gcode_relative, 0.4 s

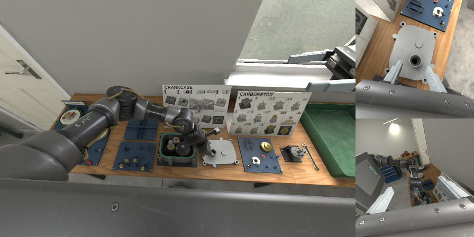R 411 -291 549, 10 97 -24, 99 -13 -8, 110. L 380 -155 92, 7 -52 -85, -99 -14 1, 57. Base. Head 3 56. Camera 121 3 749, 56 3 -83, 5 -100 0

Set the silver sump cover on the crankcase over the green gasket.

T2 G91 G1 X-1.7 Y-11.2 Z-22.0
